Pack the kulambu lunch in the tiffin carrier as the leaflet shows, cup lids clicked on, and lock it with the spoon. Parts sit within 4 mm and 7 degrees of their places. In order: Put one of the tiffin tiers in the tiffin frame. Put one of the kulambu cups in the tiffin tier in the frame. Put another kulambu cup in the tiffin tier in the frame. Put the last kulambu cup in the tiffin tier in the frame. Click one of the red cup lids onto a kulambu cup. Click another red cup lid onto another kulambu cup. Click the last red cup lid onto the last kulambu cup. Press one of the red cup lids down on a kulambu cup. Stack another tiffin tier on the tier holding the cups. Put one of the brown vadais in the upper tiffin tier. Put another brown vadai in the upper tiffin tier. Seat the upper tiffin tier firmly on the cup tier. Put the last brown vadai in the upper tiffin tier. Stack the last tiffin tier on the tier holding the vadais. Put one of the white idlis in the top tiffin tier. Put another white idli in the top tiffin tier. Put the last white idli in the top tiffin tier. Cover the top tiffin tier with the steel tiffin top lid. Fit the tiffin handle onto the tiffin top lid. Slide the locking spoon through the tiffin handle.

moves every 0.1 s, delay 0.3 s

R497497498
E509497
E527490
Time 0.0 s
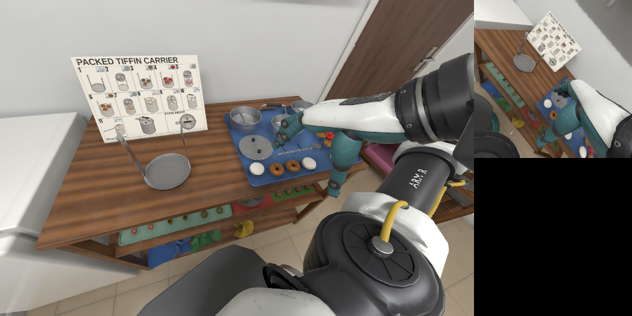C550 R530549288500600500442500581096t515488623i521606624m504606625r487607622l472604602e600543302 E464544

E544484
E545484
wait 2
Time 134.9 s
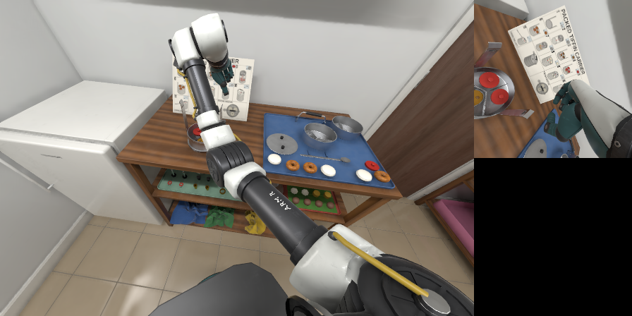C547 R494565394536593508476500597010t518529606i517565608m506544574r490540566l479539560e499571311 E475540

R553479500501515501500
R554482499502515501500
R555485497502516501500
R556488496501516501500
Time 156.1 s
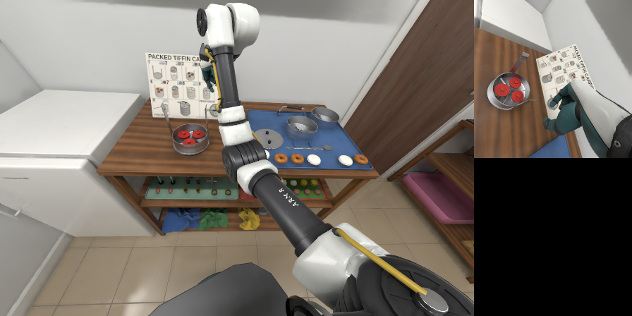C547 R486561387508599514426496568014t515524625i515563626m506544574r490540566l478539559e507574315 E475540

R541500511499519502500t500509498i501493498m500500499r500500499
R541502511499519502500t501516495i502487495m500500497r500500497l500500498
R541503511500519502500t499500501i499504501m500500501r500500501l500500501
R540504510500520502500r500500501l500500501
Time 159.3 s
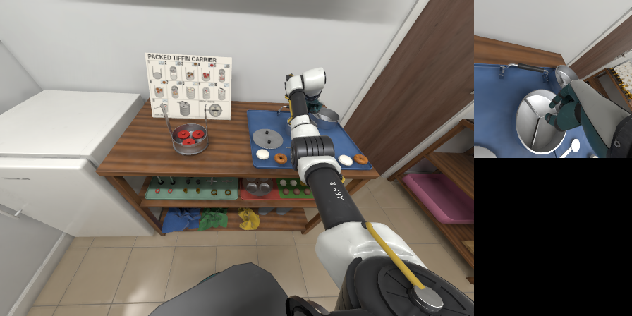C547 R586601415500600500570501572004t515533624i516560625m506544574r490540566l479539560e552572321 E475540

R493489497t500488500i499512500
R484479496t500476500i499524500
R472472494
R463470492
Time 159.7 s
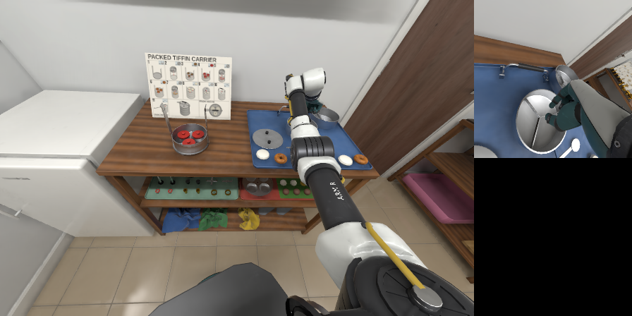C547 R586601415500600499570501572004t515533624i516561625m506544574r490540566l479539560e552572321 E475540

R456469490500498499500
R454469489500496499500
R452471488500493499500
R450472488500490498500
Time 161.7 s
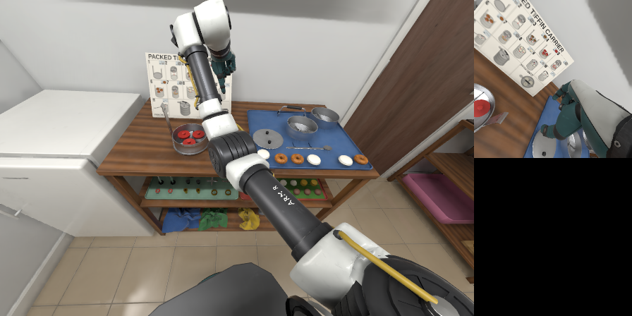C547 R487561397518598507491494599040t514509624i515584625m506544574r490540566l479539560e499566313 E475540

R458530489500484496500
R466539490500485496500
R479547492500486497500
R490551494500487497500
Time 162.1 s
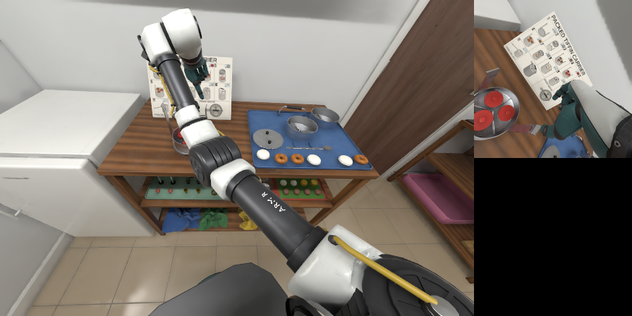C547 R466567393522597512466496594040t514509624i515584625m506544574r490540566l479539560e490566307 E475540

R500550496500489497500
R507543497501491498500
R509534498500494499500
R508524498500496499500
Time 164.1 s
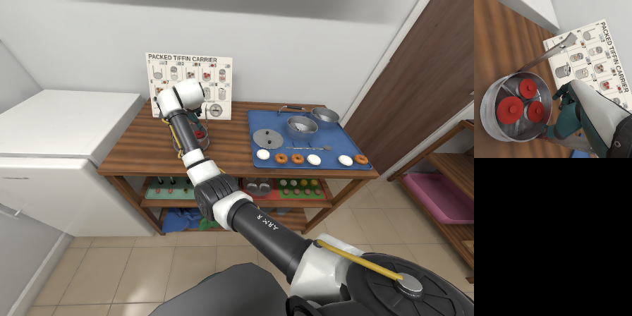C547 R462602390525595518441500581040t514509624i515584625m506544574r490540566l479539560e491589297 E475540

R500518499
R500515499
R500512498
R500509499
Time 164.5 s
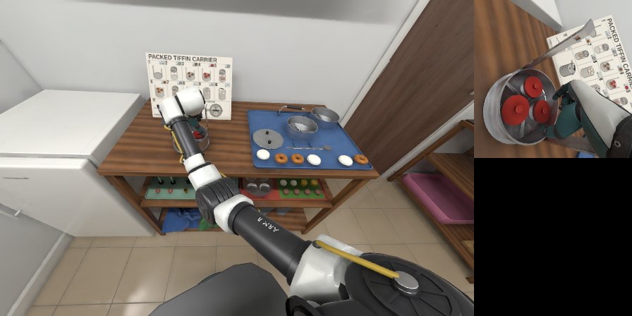C547 R461609391525595518441500581040t514509624i515584625m506544574r490540566l479539560e492592296 E475540

R499506499
hold
hold
hold
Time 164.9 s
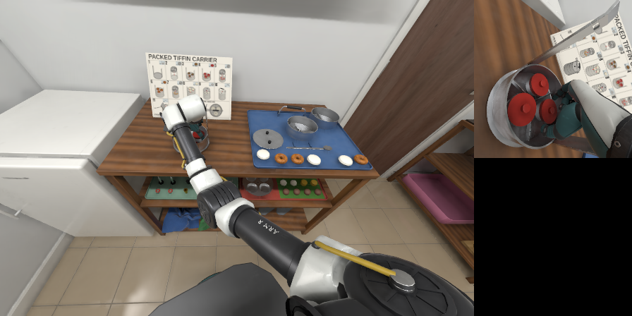C547 R462614391525595518441500581040t514509624i515584625m506544574r490540566l479539560e493594295 E475540

Rt500507500i500495500
hold
Ri500495500
Rt500504500i500495500
Rt501502500i501497500
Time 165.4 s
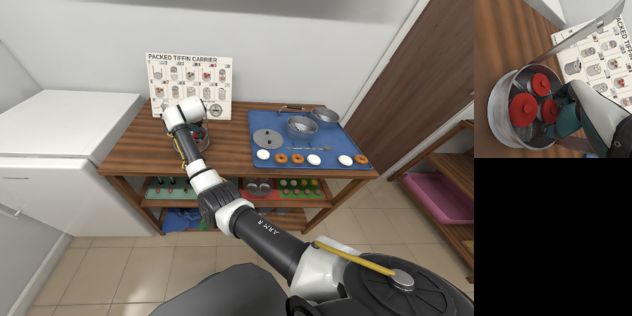C547 R461615391525595518441500581036t514512624i515582625m506544574r490540566l479539560e493595295 E475540

Rt501506499i501493499m500500497r500500497l500500498
hold
Rt500508499i500492499m500500497r500500497l501500497
Rm500500497r500500497
Rm500500497r500500497l501500498
Rm500500497r500500497l500500498
R500498498
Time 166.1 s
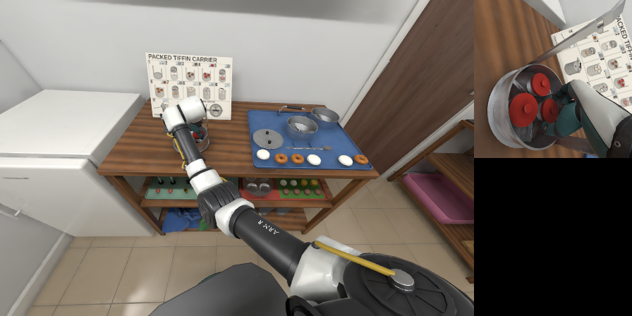C547 R461615391525595518441500581032t515514624i515578625m506544571r490540563l479539557e493595295 E475540

R501497498i501493500m500500497r500501498l500500498
R501497497
R501498497
R501499497m500501498r499501499l500501499
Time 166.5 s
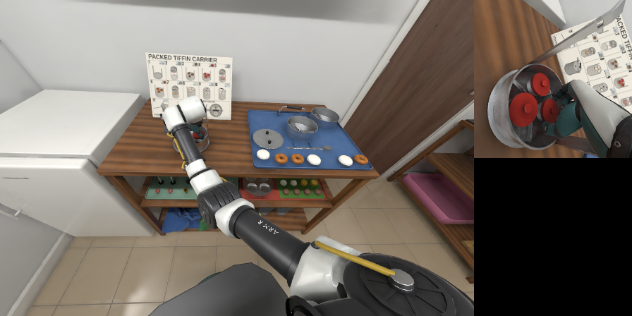C547 R461615391525595518441500581031t515514624i514578625m506544568r491540560l479539555e493595295 E475540

hold
hold
hold
hold
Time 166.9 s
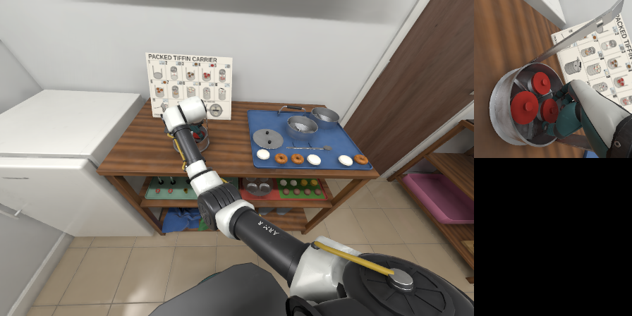C547 R462615390525595519441500581032t515515624i515579626m506544565r490541558l479540553e493595294 E475540

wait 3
Rt500504500i500496500
Rt500501500i500500501
Rt500498500i500502500
Rt500496500i500504500
Rt500496500i500504499
Rm500500502r500500501l500500501
Rm500499505r500500503l500500503
Rm500499507r500500504
Rm500499507r500500504l500500503
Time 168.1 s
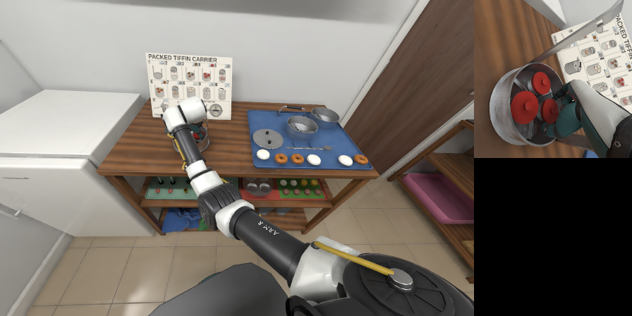C547 R462615390525595518441500581038t515511624i515583626m506545564r490541558l478540553e493595294 E475540

Rr500501503
Rm500500503r500500502l500500502
Rr500500502
hold
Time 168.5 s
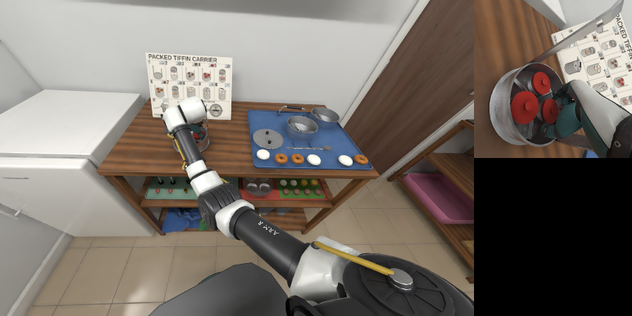C547 R462615390525595518441500581039t515510624i515584625m506543572r490541562l478540556e493595294 E475540

R500492499l501500501
R500481499r500499501
R498467498l501499501
R494456495500501501500r500499501
R492448492500504501500t500512500i500488500l500499501
R494443491500507502500
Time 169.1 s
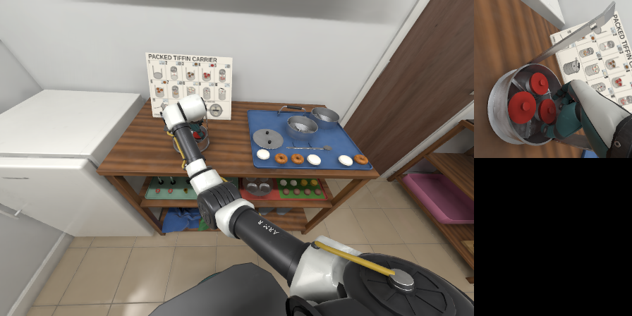C547 R462612390525595519441500581039t515510624i515584625m506543574r490541565l478540558e493594295 E475540

R499442491501509503500t500511500i500488500
R505442493501511504500t500509500i500488500
R514444494501513504500t500508500i501488500
R523447496501513504500t500509500i500494500
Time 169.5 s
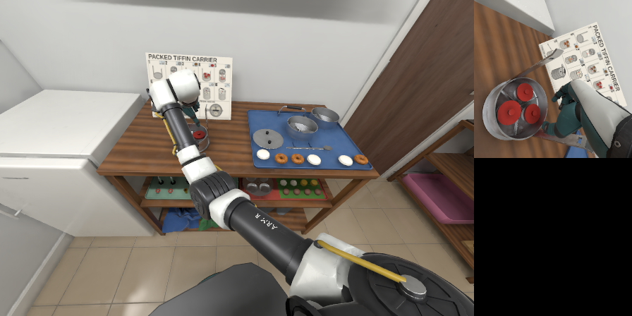C547 R460592388524595517445499584026t515518624i515575625m506543574r490540566l479539559e488585298 E475540

R531452498502514504500t501500500i500498499
R538458500502515504500t501507498i501490497m500500499r500500499l501500499
R544465502502516504500t500503500i500498500m500500501r500500501l501500500
R549472503501517505500
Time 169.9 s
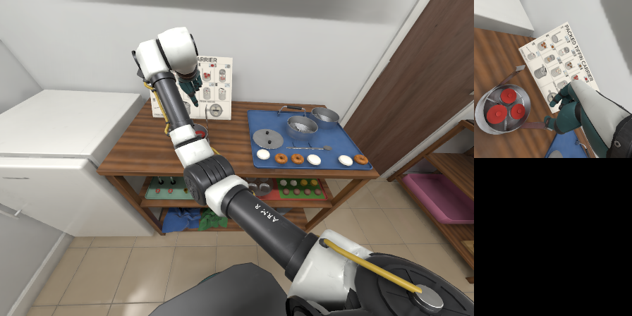C547 R465569386521597515461494592010t515528624i515563626m506543574r490540566l478539560e487575302 E475540

R553479505501517505500t499501501m500500501r500500501
R554486506501517504500t501509497i502490497m500500498r500500498l500500499
R555491507501518504500t501500500i500499500m500500499r500500499l499500500
R555495508501518504500t500499501i500502501l500500501
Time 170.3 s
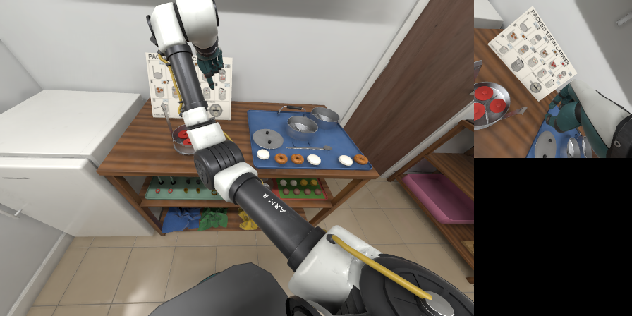C547 R483555387518598513484490598004t515532624i516560625m506543575r490540566l479539559e493569308 E475540

R555499509501518504500i499506502m500500501r500500501l500500501
R555503509501518504500
R555507509500518504500
R554510510499518504500
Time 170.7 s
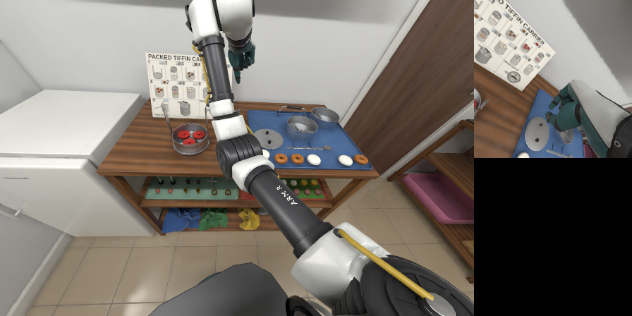C547 R503551389514598511507488599000t516536623i516556624m506543573r490540565l478539559e505569315 E475540

R552512511499517504500
R552515512500516504500
R551518512499515503500
R550521512499515503500
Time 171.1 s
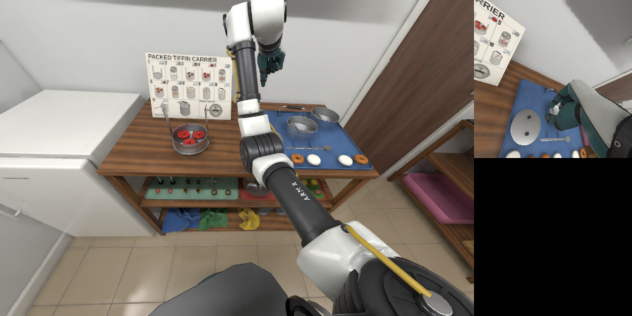C547 R529554394510599507536490593004t515533625i516560626m506543574r490540566l479539560e520571320 E475540

R548523512499513503500
R546526512499512503500
R545529514499510503500
R542531514499507502500
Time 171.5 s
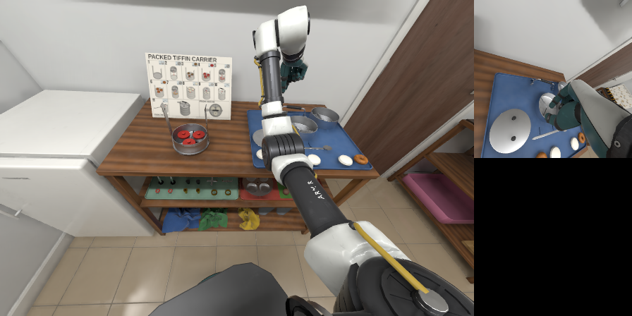C547 R551563400505600504557494582004t515533625i516560626m506543574r490540566l479539560e534572322 E475540

R539534515500505502500
R536538515500502501500
R530540515
R523539514500500500500
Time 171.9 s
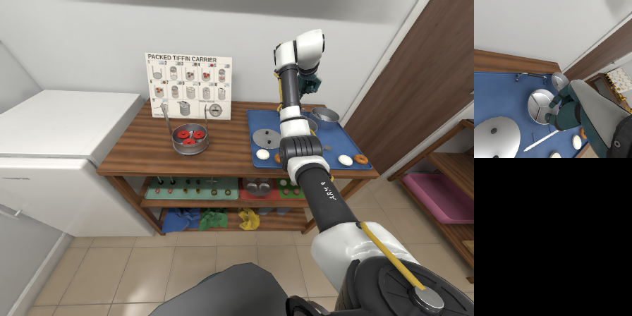C547 R570575406501600501568499573004t515533625i516560626m506543574r490540566l479539560e546573321 E475540

R516534512
R509526509
R503516505
R500506502
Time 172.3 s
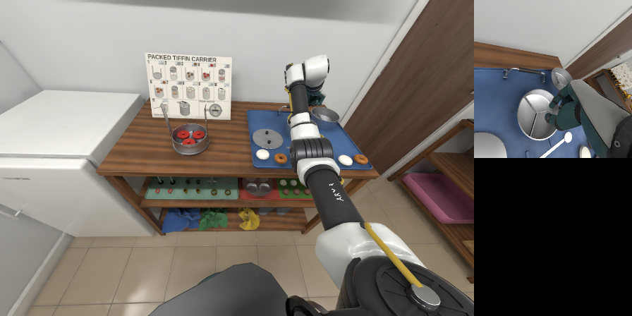C547 R583593412499600500570501572004t515533625i516560626m506543574r490540566l479539560e552573321 E475540

hold
hold
hold
hold
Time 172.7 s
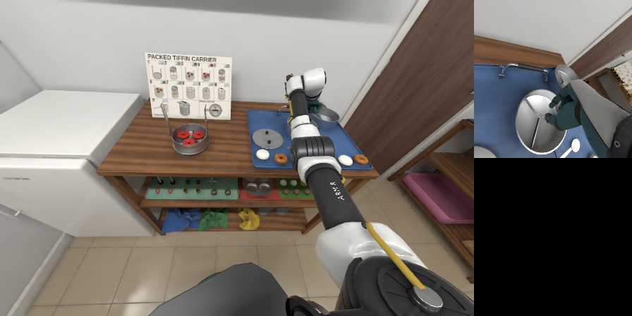C547 R586601415499600500570501572004t515533625i516560626m506543574r490540566l479539560e552572321 E475540

R499498497
R500497497
R509494494500497500500
R520491489500494500500
R533492483500489500500
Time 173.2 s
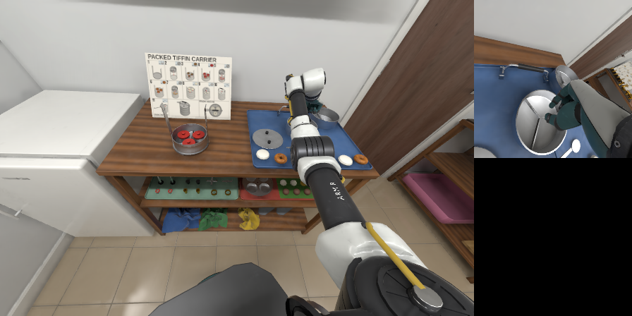C547 R586601416500600500570500572004t515533625i516560626m506543574r490540566l479539560e552572321 E475540

R540494480500484500500
R542497480500481500500
R541498480500480500500
R539499481500480500500
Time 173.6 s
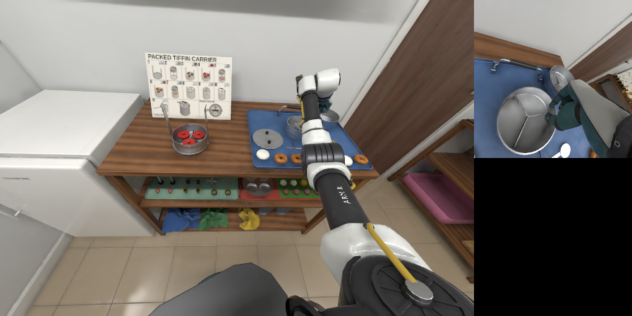C547 R596599411500600500561500579004t515533625i516560626m506543574r490540566l479539560e560575318 E475540

R540499481501480500500
R540499480501482501500
R539500480500484501500
R532501484500488500500
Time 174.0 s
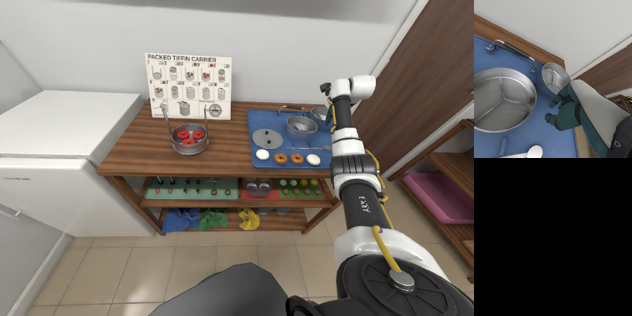C547 R613599404501600499535500594004t515533625i516560626m506543574r490540566l479539560e578577310 E475540

R523502488501492500500
R511501492
hold
hold
